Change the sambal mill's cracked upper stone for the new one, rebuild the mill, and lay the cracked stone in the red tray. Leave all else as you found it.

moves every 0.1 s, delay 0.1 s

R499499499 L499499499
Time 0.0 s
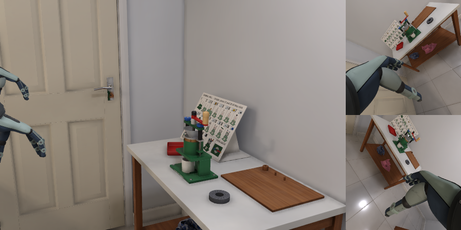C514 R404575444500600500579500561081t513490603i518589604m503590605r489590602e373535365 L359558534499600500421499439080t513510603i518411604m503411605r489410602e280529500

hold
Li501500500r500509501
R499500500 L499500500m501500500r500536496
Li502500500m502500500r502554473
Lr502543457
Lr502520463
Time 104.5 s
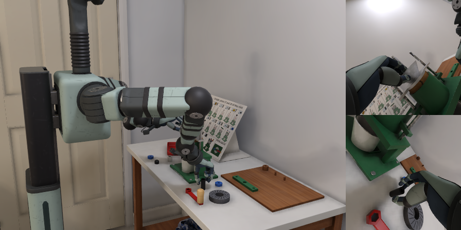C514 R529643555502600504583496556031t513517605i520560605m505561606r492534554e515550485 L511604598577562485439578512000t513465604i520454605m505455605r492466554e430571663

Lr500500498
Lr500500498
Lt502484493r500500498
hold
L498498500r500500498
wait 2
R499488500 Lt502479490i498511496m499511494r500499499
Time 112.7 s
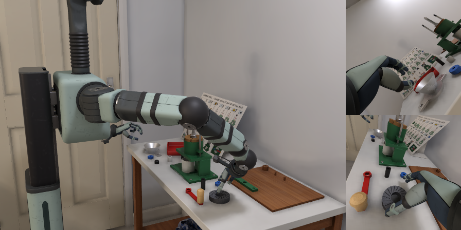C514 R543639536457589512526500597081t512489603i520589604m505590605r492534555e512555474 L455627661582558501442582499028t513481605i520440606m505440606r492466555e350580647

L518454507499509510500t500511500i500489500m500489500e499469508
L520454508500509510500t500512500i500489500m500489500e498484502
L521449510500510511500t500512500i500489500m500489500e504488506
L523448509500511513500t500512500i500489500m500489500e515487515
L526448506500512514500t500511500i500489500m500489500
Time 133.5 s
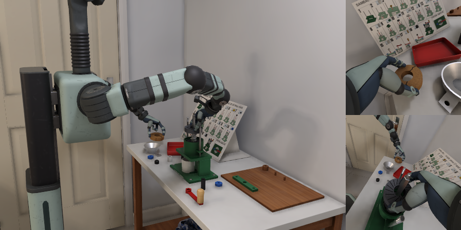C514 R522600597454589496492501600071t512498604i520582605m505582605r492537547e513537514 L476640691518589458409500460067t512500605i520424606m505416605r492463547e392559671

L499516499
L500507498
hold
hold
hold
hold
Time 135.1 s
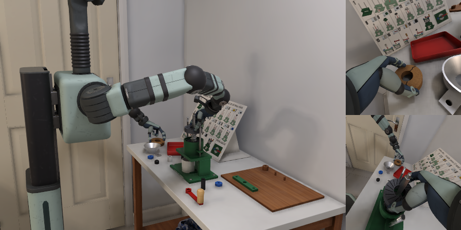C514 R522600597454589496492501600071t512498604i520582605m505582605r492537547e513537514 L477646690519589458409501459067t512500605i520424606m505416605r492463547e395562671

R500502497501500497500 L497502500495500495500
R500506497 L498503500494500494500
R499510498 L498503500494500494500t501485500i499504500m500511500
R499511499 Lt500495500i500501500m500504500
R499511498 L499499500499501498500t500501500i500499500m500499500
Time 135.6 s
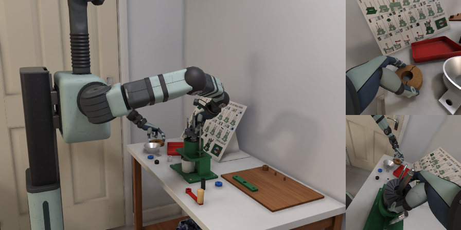C514 R522603597457590497492500600071t512498604i520582605m505582605r492537547e514538514 L476648691526583451409504459068t512501605i520424606m505416605r492463547e396565671

R499506498 L500498499500500499500
Li500498500m500499500
Lt500500501
Lt500502500i500497500m500497500
Lt501507499i500491499m501495500r500501502
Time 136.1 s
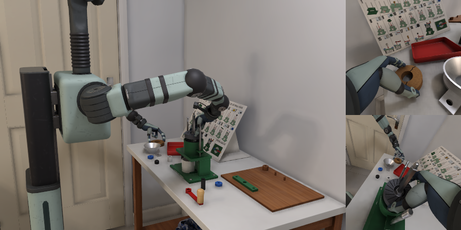C514 R522606597457590497492500600071t512498604i520582605m505582605r492537547e514540514 L476647691527582450409505459072t512503605i520422606m505414605r492463547e396566671

Li500491499m501496500r500502505
Lt500505499i500493499r500502506
Lr500502505
Lt500501500r500501504
hold
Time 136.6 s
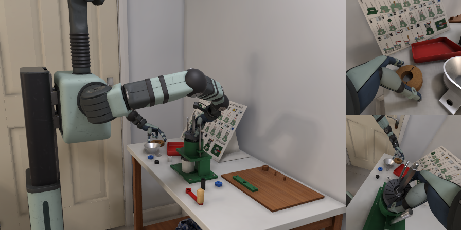C514 R522606597457590497492500600071t512498604i520582605m505582605r492537547e514540514 L476647691527582450409505459080t513510603i520412605m506410605r492466553e396566671

R499500498 L499496499
R499504498t502521500 L499487499
R500508498 L499476498t500497501i500502500m500502500r500500501
R500510499 L497464494t500493501i500505501m500506500
R499509499500500499500 L494458490501500499500t500490501i500508500m500509500
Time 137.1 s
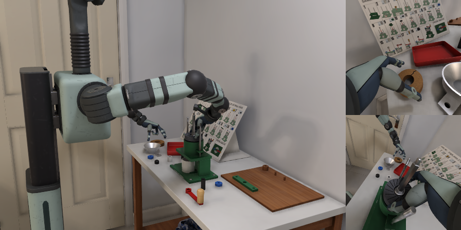C514 R522608597457590497492500600071t513498604i520582605m505582605r492537547e514541514 L476641691527582450409505458080t513509604i520414605m506411605r492467555e393563671

R499505499 L491467485506501495500t500489500i500508499m500510500
L488480481511502490500t500490500m500511500
L485491477513502488500t500490500i500506499m500511500
R499501498 L484495474513502487500t500489500i500508500m500511500
L484496472513502487500t500488500i500510500m500511500
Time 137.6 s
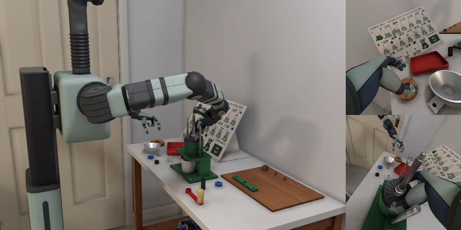C514 R522610597458590497492500600071t513498604i520582605m505582605r492537547e514542515 L471629682538585463410524463053t513493605i520426605m505427605r492467556e376559668

L484496472513502487500t500489500i500511500m500511500e479498492
L483496472513501487500t500491500i500511500m500511500e483496492
L483497473513501487500t500497500i500505500m500505500e488497494
L484498474513502487500t500497500i500505500m500504500
L486501476513502488500i500501500
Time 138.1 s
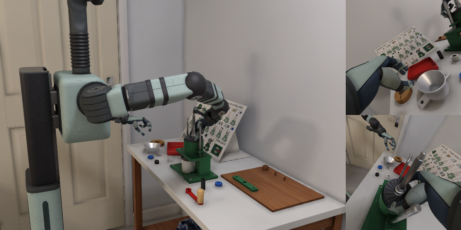C514 R522610597458590497492500600071t513499604i520582605m505582605r492537547e514542515 L463627669557580482419552474026t513480605i520440605m505442605r492467556e364558662

L488505479513502487500t500491498i499504499m500505499r500499498
L490510483513502487500t500499500i500501500m500501500r500499500
L492514488513501488500i500501500
L494516491513501489500r500500501
L497515494510501490500m500499500
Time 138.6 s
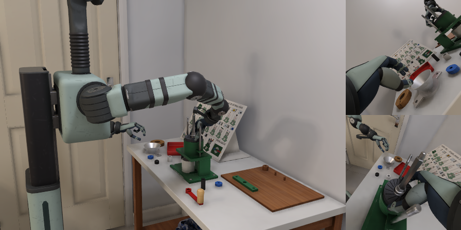C514 R522610597458590497492500600071t513499604i520582605m505582605r492537547e514542515 L458632661573568498432572491020t513477604i520443605m505444605r492466555e373562666

L499511496507501492500e526526502
L500505497
Rt500520500i499488501m499489500 L499501499
hold
hold
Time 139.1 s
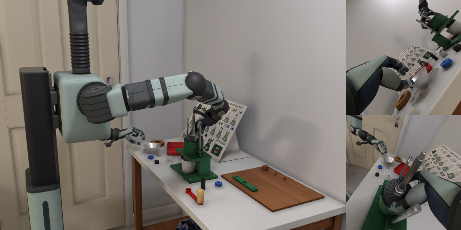C514 R522610597458590497492500600071t513498604i520582605m505582605r492537547e514542515 L457636660579562502438579498021t513478605i520443605m505444605r492466556e385572668

hold
hold
hold
R500499499500500500500
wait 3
R499499499500500500500
hold
hold
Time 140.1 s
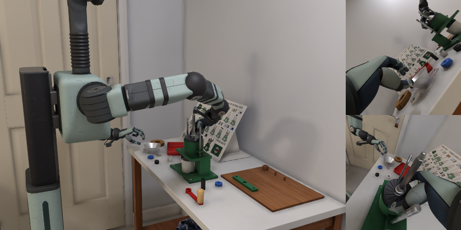C514 R522610597457590497492499600071t513498604i520582605m505582605r492537547e514542515 L457636660579562502438579498021t513478605i520443605m505444605r492466556e385572668

hold
Rt501514501i499492501m500492500 L501506498
Rt500504500i500498500m500498500 L502514497500501500500e506516497
Rt500499500i500501500m500501500 L505516497e506518496
R500498498 L506514498500501500500t500498500i500501500m500501500e505517496
R499488498499500500500t500499500i500501500m500501500 L508510499t500494500i500504500m500505500
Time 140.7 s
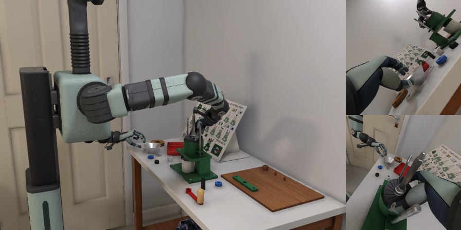C514 R522610597457590497492499600073t513497604i520583605m505583605r492537547e514542515 L458641660579562501438579499021t513478605i520443605m505444605r492466556e386576667

R499475498i500501500m500501500 L508508499
R499460498t500497500i500503500m500503500 L506504499501500500500t500495500i500504500m500505500
R499451498t500494499i500506499m500506500r500498503 Lt500495500i500504500m500505500e498503499
R499445498t500493499m501505500r500498505 L499499499500500500500t500495500i500504500m500505500
R499446497t500505501i499495501m501497501r500498508 L498499499499499500500t500495500i500504500m500505500
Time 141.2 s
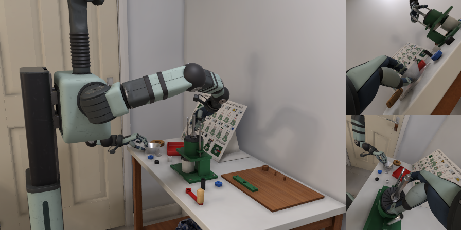C514 R522595597457590497492500600081t512493604i520587605m504587605r492536548e513534513 L462645660579562501438579500009t513471605i520448605m505450605r492466556e388580666

R502453490499503498500t500511501i499490501m501491500 L500499499500500500500t500495500i500504500m500505500e497501499
R506465480499506495500t500514501i500487501m500488500 L500499499501501500500t500495500i500505500m500500499e496501499
R511483467499509492500t500511500i500489500m500489500 Lm500499499e497501499
R514499457498512489500t500510500i500489500m500489500 L499499498500500500500t502482492i498509497m499510495r500500499
R516507452498514488500t500511500i500489500m500489500 Lt505466478i496517491m498520489r500500497
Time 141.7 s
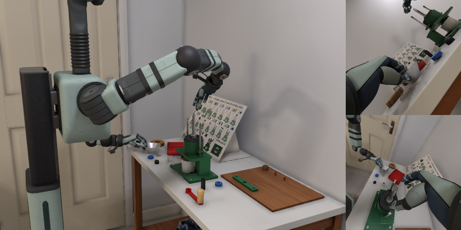C514 R525575589463593499500502600060t512504605i520575605m505577605r492534556e508521503 L462645660579561501439579500001t513466605i520452606m506452605r492466556e386580666

R516508451498515487500t500511500i500489500m500489500e492496454 Lt508457464i495524485m497525484
R516509451497515487500t500504500i500495500m500495500e491499456 Lt508458465
R516509452497514487500t500503500i500496500m500495500 Lt507459466i495524486r500500498
R515508454498513488500t500503500m500498500 Lt507460467m497525483r500500498
R514507457498513489500t502519495i499490498m500490497r500500498 Lr500500498
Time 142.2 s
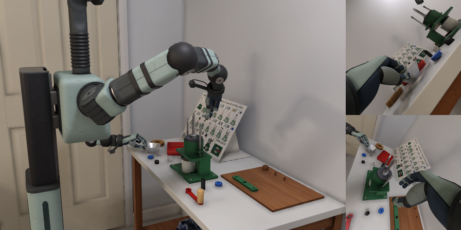C514 R534580564486599501527503596036t512515605i520563605m505564605r492534556e503518479 L462645659579562501438579500000t513462603i519454605m506454605r492466552e386580666

R511506465498511491500t500501500i500499500m500498500r500499500
R508504476498507493500t500497500r500499500 Lr500500498
R504503487499504496500r500500501
hold
R499500499500500500500 Lr500499498
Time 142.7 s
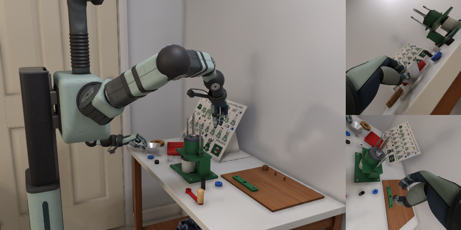C514 R540583549500600500543500590029t513519604i520560605m505560605r492533555e499520466 L462645659579562501438579500000t513462603i519454605m506455605r492466549e386580666

hold
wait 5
R500499500 L500500500
hold
hold
R499500499
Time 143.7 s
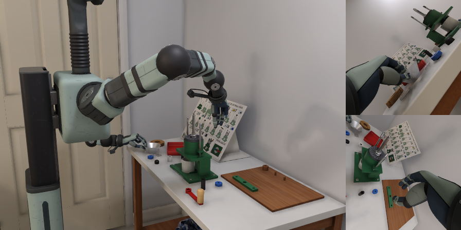C514 R541583549500600500543500590030t513518604i520560605m505561605r492534556e499519467 L462645660579561501439579500000t513462603i519454605m506454605r492465547e387581666

Lt506460468r500499499
L499499499
L499496499
L499491499e492494501
L499488499
L499485499
L499474499
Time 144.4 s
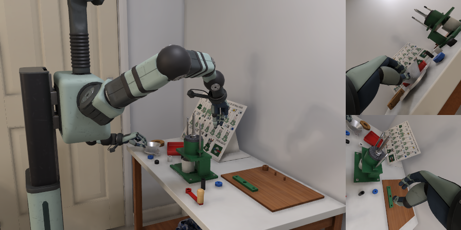C514 R540583549500600500543500590030t513518604i520560605m505561605r492534556e499520467 L462643660579562501438579499000t513462603i519454605m506455605r492464547e384578666

L500463500
L503453501
L506447502
L509445504499501499500
L512445505499502499500
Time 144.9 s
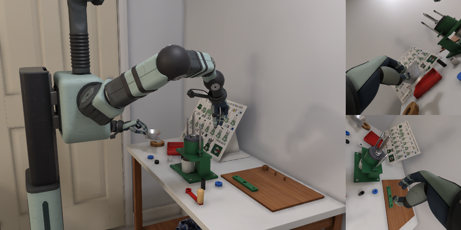C514 R540583549500600500543500590030t513518604i520560605m505561605r492534556e499520467 L463623660579562501438579499000t513462603i519453605m506455605r492464547e373562666

L513445506499502499500e477476489
L513445506500502499500e481479489
L514446503500502499500e485483490
L516446499499502499500
L518449492499503499500t506461469i495525485m497525482
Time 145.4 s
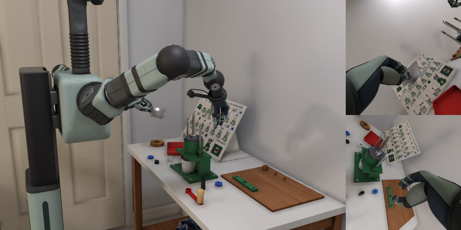C514 R540583549500600500543500590030t513518604i520560605m505561605r492534556e499520467 L471595663579561498439579501000t513462603i519453605m506455605r492464547e361549660

L521452484
L524461473500502500500
L526469464499502499500
L527479456499503499500
L526487452
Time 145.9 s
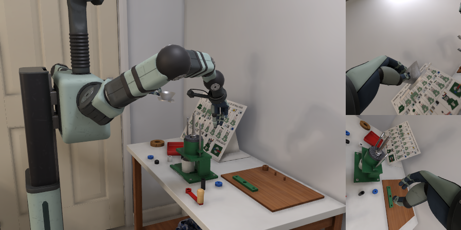C514 R540583549500600500543500590030t513518604i520560605m505561605r492534556e499520467 L483573653579560494440580502000t513462603i520454605m506455605r492464547e361549661

L525493450500502499500
L524496450500502499500
L524497450500502499500
L524497449499502499500
L524497449e562525507
